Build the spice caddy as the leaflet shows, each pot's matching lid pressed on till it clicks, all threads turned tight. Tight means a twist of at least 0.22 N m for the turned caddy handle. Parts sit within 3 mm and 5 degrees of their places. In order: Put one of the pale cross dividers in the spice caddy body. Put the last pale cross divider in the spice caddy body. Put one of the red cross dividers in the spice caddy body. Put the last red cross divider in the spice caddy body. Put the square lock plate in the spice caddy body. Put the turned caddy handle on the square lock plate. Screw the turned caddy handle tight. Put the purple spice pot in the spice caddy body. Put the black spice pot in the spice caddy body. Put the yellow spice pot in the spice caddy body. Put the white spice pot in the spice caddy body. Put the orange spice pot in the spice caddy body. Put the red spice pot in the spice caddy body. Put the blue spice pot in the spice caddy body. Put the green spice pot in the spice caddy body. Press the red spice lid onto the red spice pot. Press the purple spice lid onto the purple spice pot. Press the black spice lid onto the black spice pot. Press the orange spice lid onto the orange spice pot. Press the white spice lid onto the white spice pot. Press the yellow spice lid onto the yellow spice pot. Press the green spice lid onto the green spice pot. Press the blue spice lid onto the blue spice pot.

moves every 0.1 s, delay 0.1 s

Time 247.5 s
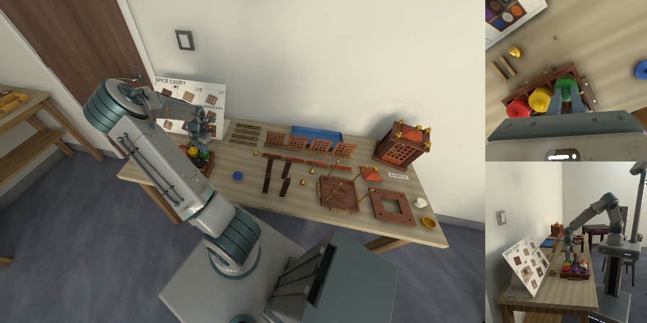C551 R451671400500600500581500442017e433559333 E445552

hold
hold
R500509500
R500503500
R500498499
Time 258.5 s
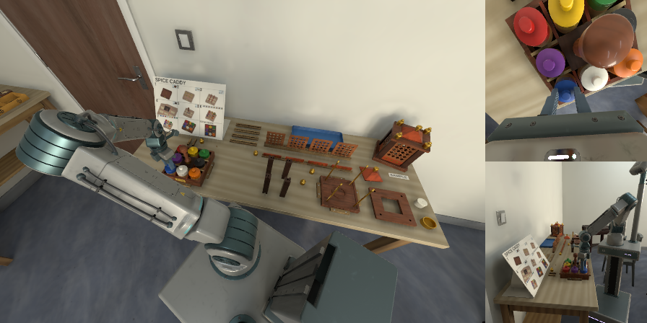C552 R413671377500600500581500442031e419560307 E445552

R500500500
R500495500
R501488500
R503474500
R505463500
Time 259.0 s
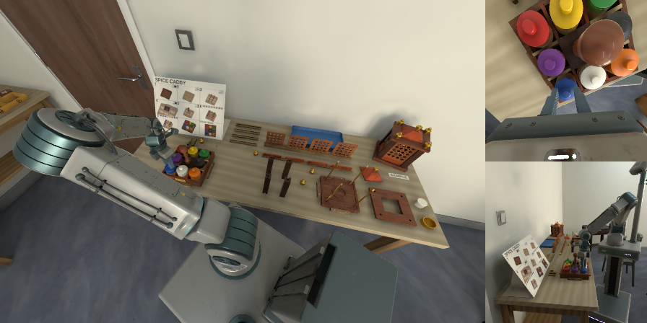C552 R414668377500600500581500442030e420559306 E445552

R511455501
R518453502
R528456503e522475491
R535462503e522478493
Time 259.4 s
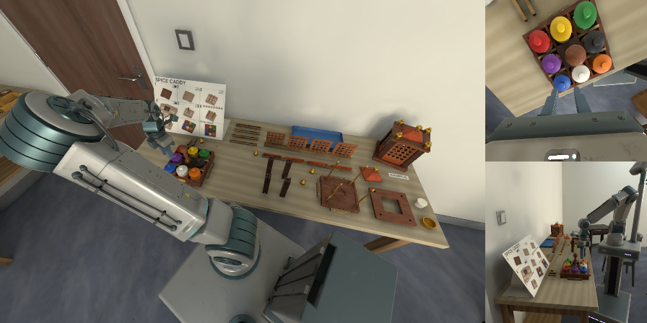C552 R418652377500600500581500442030e427549302 E445552

R537469503
R534474503500500500540
R526482503
R516489502
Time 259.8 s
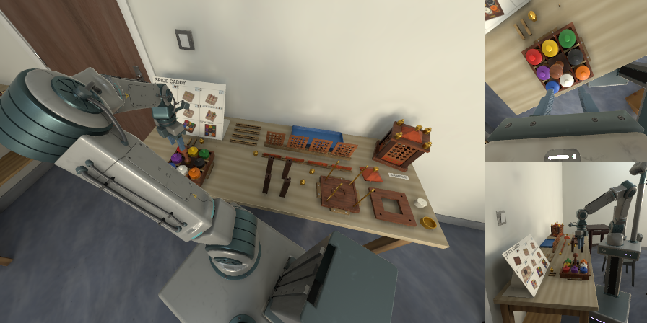C552 R434637379500600500581500442063e437540300 E445552

R507495501
hold
hold
hold
hold
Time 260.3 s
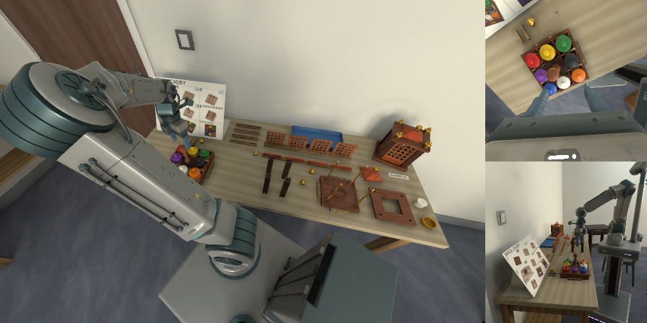C552 R437635379500600500581500442070e439538300 E445552

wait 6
R501500500
hold
hold
hold
hold
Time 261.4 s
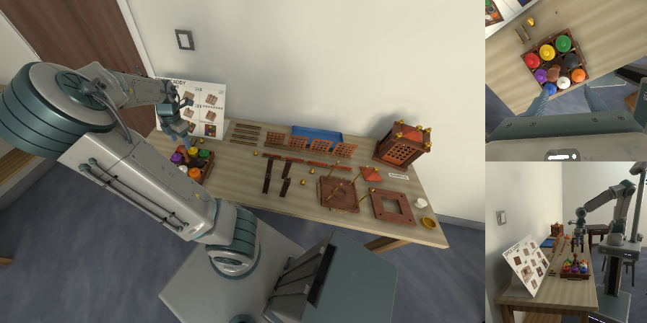C552 R437635379500600500581500442070e439538300 E445552

done
